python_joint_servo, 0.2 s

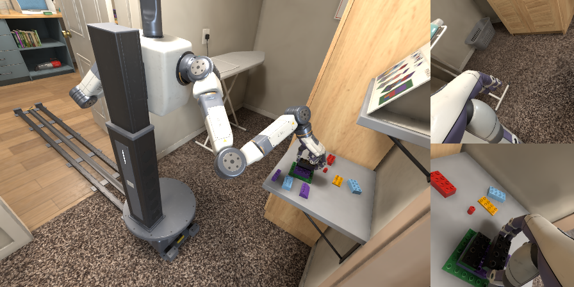R joints -40 38 62 118 25 -95 59, 207 -675 76, 0 -1 -100, 4 -100 1, 57, tips 15 11 124, 24 84 125, 6 84 125, -10 42 57, -22 41 51. L joints -31 33 22 134 59 -74 -31, 320 300 -11, 0 0 -100, -77 64 0, 96, tips 15 12 123, 21 -106 124, 4 -106 125, -13 -107 122, -28 -104 102. Torso joints 638. Camera -552 -631 610, 71 37 -60, 53 -85 10
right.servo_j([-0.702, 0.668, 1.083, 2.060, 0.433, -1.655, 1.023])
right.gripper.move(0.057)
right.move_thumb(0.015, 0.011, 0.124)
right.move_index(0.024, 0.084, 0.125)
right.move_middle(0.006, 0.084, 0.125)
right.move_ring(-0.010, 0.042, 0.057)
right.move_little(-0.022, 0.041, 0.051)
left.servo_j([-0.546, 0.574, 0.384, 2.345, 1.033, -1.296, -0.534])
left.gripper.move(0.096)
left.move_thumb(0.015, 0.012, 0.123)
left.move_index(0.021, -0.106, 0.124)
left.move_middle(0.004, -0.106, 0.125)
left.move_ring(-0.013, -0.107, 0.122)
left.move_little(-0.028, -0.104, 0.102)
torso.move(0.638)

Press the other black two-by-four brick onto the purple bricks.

right.servo_j([-0.696, 0.673, 1.074, 2.055, 0.434, -1.667, 1.036])
right.gripper.move(0.043)
right.move_thumb(0.018, 0.053, 0.112)
right.move_index(0.022, 0.062, 0.121)
right.move_middle(0.006, 0.061, 0.119)
right.move_ring(-0.011, 0.043, 0.055)
right.move_little(-0.021, 0.041, 0.051)
left.servo_j([-0.546, 0.573, 0.384, 2.344, 1.034, -1.295, -0.536])
